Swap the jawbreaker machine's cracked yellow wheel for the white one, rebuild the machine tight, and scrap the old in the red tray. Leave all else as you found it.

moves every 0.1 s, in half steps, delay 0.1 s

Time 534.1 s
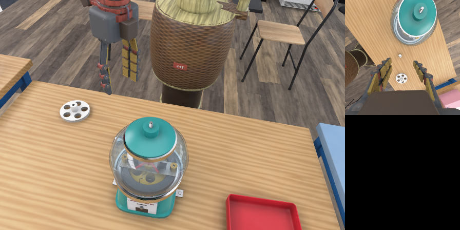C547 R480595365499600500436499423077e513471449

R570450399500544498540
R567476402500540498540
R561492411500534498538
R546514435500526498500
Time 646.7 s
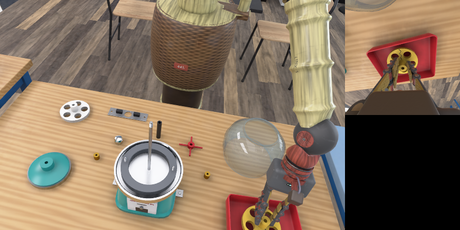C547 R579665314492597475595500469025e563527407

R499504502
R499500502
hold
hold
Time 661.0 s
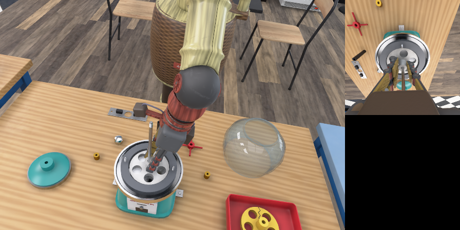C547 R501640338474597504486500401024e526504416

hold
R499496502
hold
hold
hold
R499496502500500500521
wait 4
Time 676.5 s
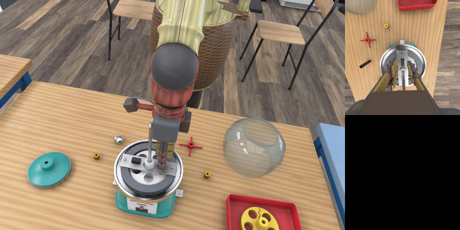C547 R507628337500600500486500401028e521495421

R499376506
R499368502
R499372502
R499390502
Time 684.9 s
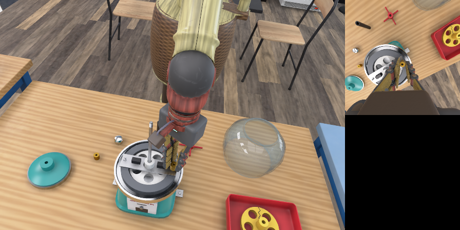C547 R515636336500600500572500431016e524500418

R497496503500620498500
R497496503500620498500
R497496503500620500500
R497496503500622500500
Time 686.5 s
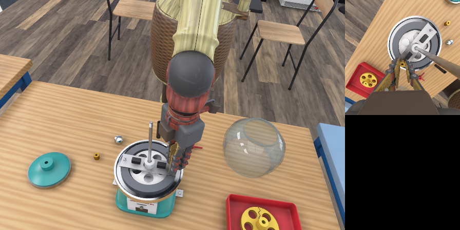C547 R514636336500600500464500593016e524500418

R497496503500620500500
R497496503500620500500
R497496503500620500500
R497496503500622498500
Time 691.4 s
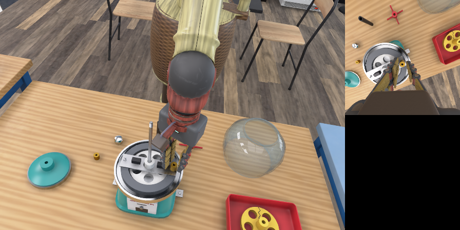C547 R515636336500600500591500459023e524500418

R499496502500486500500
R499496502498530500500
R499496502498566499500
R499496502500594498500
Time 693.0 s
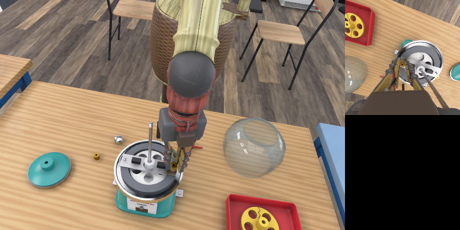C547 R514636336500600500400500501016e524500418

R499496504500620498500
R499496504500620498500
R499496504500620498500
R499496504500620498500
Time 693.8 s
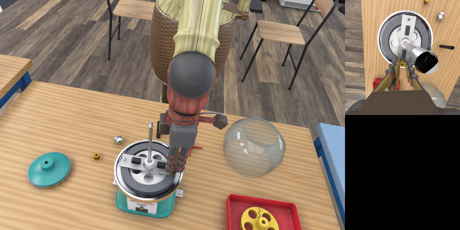C547 R514636336500600500518500598016e524500418

R499496502500620498500
R499496502498620499500
R499496502498618500500
R499496502500604500500
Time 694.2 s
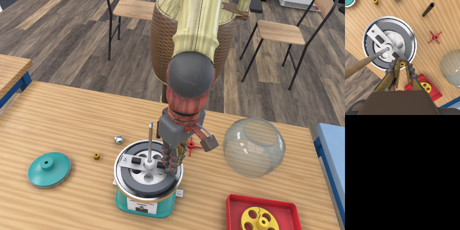C547 R515636336500600500587500550016e524500418

R499496502500584500510
R499496502500550500508
hold
hold
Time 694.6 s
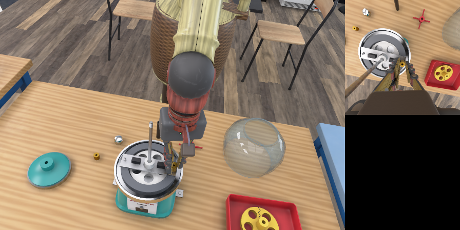C547 R515636336500600500599500512017e524500417

R499496502500500500500
hold
hold
hold
R499496504500466500500
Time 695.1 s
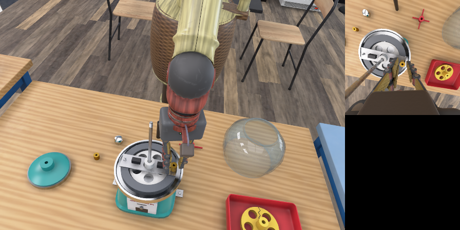C547 R515636336500600500599500512024e524500417

R499494504500430500500
R499494502500402500500
R499494502500388500500
R499494502500380500500
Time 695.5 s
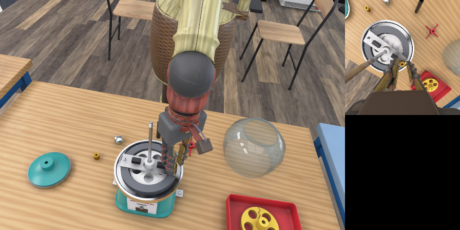C547 R515636336500600500579500561024e524500418

R499496502500378500500
R499496502500378500500
R499496502500378500500
R499496502498378500500
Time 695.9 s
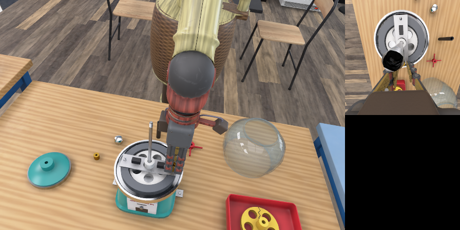C547 R515636336500600500492500600024e524500418

R499496502498378500500
R497496505500378500500
R499496502500378502500
R499496502500378502500
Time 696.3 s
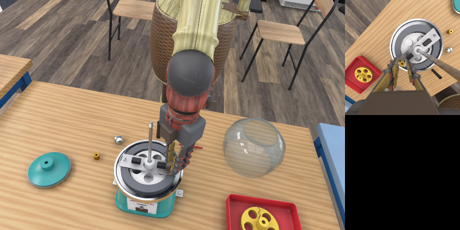C547 R514636336500600500418500557024e524500418

R499496502500378500500
R499496502500378500500
R498496500500378500500
R499496502500378502500
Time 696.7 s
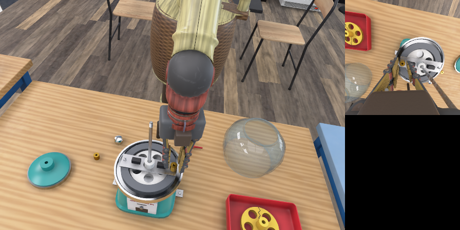C547 R514636336500600500404500472024e524500418

R499496502500378502500
R500498502500378500500
R500496502500378500500
R499498502500378500500
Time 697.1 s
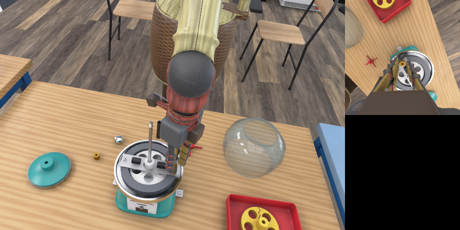C547 R514636336500600500451500413024e524500418

R499498502498380500483
R499498502498394500500
R500498502500414500500
R500498502500450500500
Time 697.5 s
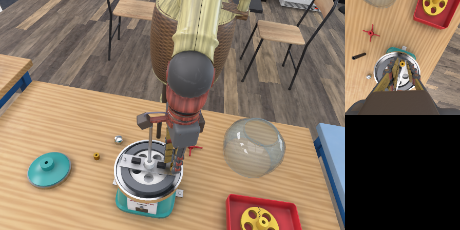C547 R514636336500600500536500407023e524500417

R499498502500486500500
R499496502500530500500
R499496502500568500500
R499496502500596500500
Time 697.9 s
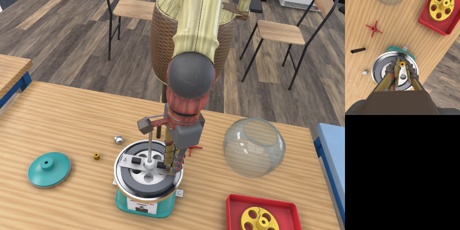C547 R515636336500600500521500402017e524500417

R499496502500612500500
R499496502500620498500
R499496504498622499500
R499496504500622500500
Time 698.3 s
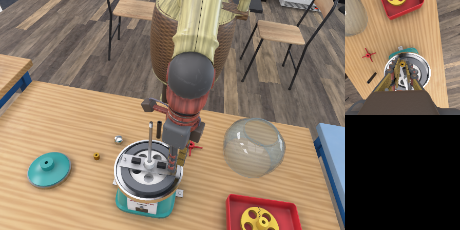C547 R514636336500600500441500419016e524500418

R499496504500622500500
R499496504500622498500
R499496504500622498500
R499496504500622498500
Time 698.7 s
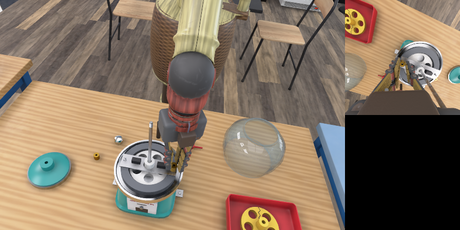C547 R514636336499600500401499484016e524500418

R499496504500622498500
R499496504500624498500
R499496504500624498500
R499496504500622498500
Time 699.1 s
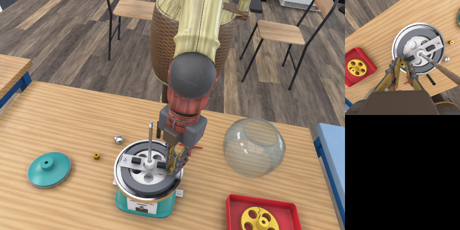C547 R514636336499600501434499575016e524500417

R499496504498622499500
R499496504498622499500
R499496504498622499500
R499496502500622498500
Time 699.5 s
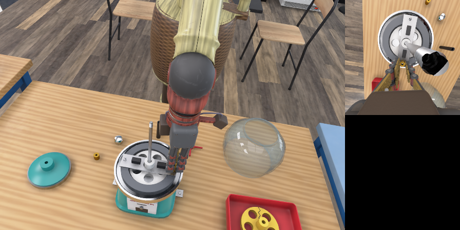C547 R515636336500600500516500599016e524500417

R499496502500622498500
R499496502498622499500
R499496502500620498500
R499496504500608498500
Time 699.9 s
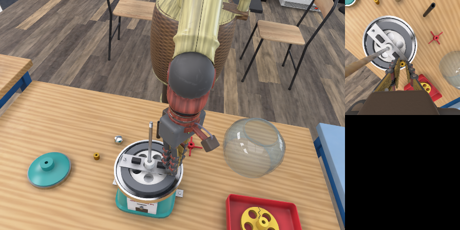C547 R515636336499600500586500551016e524500417

R499496504500588498510
R499496504500552498508
hold
hold
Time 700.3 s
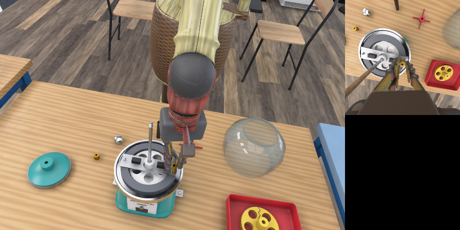C547 R515636336500600500599500512022e524500418

hold
hold
hold
hold
R499496502500468500500
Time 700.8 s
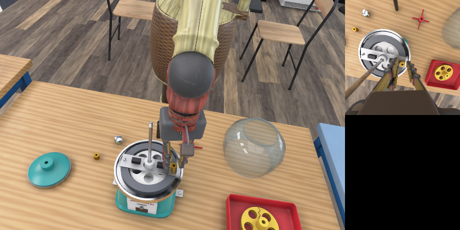C547 R515636336500600500599500512025e524500417

R499496502500434500500
R499494502498408500500
R499494502498394500500
R499494502500386500500
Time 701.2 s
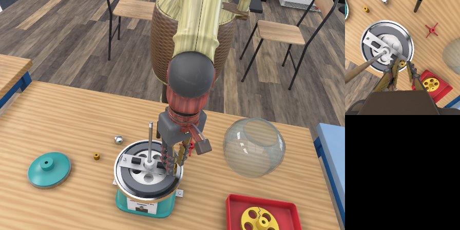C547 R515636336500600500575500566024e524500418

R499496502500384500500
R499496502500384500500
R499496504500384502500
R499496502500384502500
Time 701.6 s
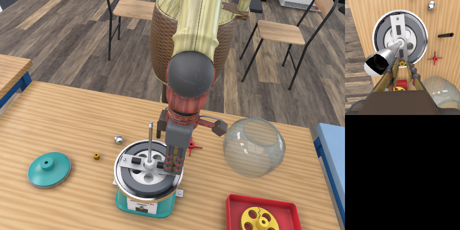C547 R515636336500600500500500600024e524500418

R499496502500384500500
R497496503500382500500
R497496503500382500500
R499496502500384500500
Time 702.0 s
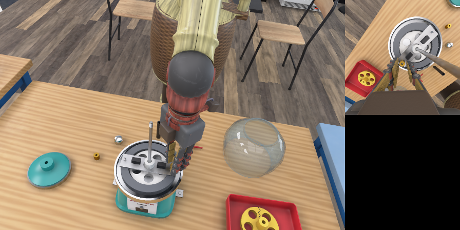C547 R514636336500600500432500573024e524500418

R500496500500384500500
R498496500500384500500
R499498502500384500500
R499498502498384500500
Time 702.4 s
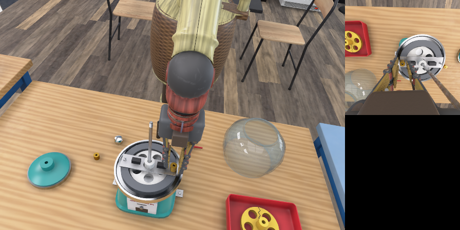C547 R514636336500600500401500487024e524500417

R499498502498386500483
R499498502500400502500
R499498502500418502500
R500498502500452500500
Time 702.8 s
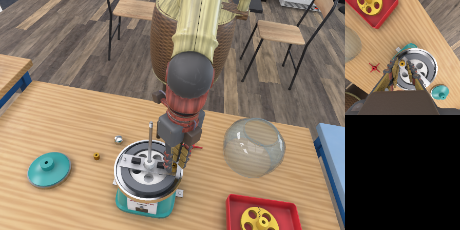C547 R514636336500600500434500425022e524501417

R501496504500488500500
R499496502500528500500
R499496504500562500500
R499496504498590499500
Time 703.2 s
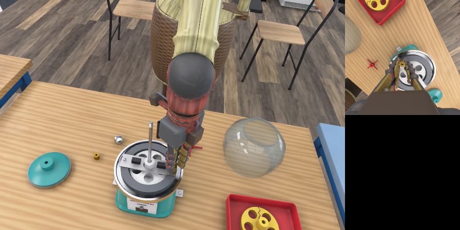C547 R514636336500600500424500435017e524501417

R499496504498608499500
R499496504500614498500
R499496504501616498500
R499496504501616498500
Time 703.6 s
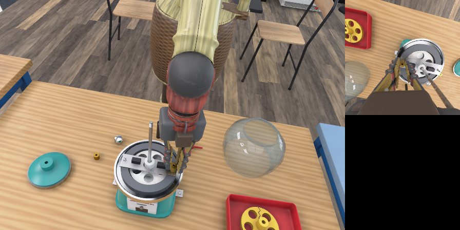C547 R514636336500600500400500509016e524500418

R499496504500616498500
R499496504500616498500
R499496504500612498500
R499496504500594498500
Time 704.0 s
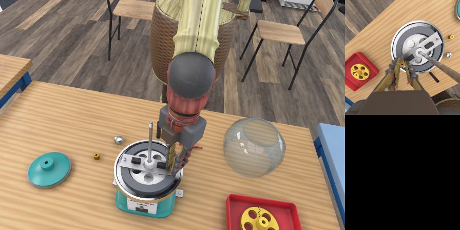C547 R514636336499600500440500580016e524500418

R499496504500574498500
R499496504500556498500
R499496504500544498500
R499496504500538498500
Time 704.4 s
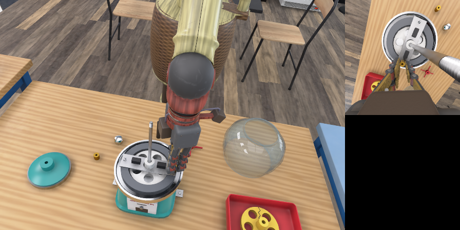C547 R514636336500600500480500598016e524500417

R499496504500536500500
R499496502500534500500
R499496502500532500500
R499496502500522500500
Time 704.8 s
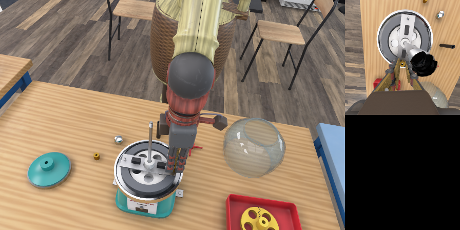C547 R515636336500600500504500600016e524500417

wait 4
R499496502500502500514
hold
hold
hold
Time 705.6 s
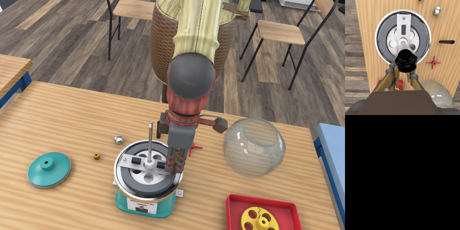C547 R515636336500600500507500600016e524501417

hold
hold
hold
hold
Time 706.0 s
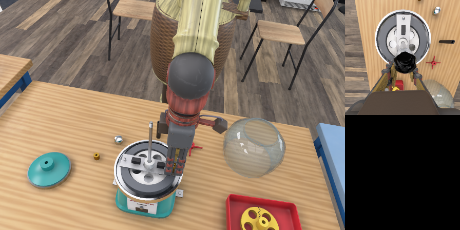C547 R514636336500600501508499600031e524501417

R499488504
R499476504
R498462511498496500500
R498452525498490500500
R498458550500482500500
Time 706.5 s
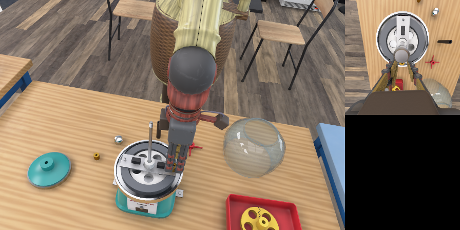C547 R515632337499600500506500600031e525495421

R498476577502474500500
R498494601502464500500
R497498616500458500500
R494500612500458500500
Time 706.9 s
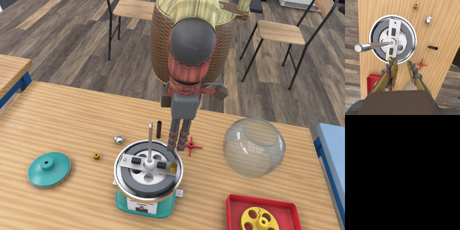C547 R514628354500600500484500599031e525485433

R492502595502462500500
R480506562502468500500
R458506529502472500500
R429508503502468500500
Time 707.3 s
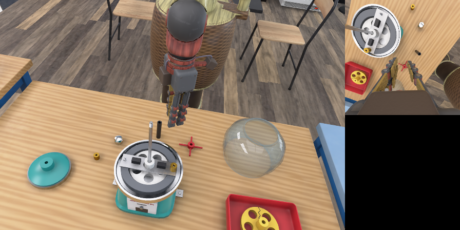C547 R511629371500600499459501591030e522481440

R401510489502462501500
R381514483500456502500
R370514482500450502500
R370526482500446502500
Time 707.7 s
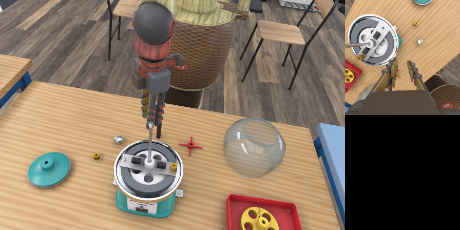C547 R490632368500600500435500576030e510486435

R376548480499444502500
R391574485499444502500
R410592487499448502500
R432596490499454502500
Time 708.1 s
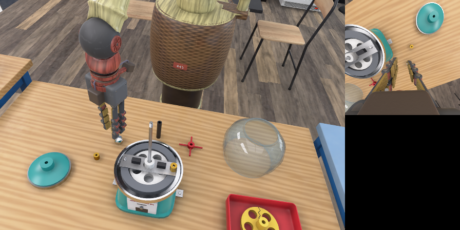C547 R466644364501600500410501544031e495501428

R449584494499462502500
R466564496499472502500
R485544497499486502500
R496524501499494502500
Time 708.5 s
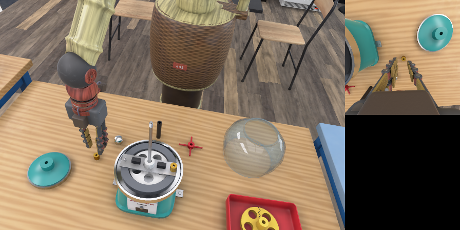C547 R455661362501600501402501521030e489514423

R502508500
R502500501
hold
hold
